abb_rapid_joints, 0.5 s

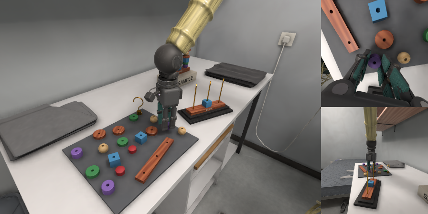R joints 122 15 35 108 -63 -43 15, 687 -49 830, -1 0 -100, 76 -65 -1, 29. Torso joints 612. Camera 457 412 1204, 41 -75 -52, -87 -49 1
MoveAbsJ [122.1,15.5,35.4,107.8,-63.1,-42.7,15.2], vmax, fine, tool0;
g_MoveTo 28.6;
Set_torso [611.9];

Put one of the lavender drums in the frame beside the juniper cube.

MoveAbsJ [131.3,22.6,34.7,117.5,-62.5,-45.7,14.7], vmax, fine, tool0;
g_MoveTo 18.2;
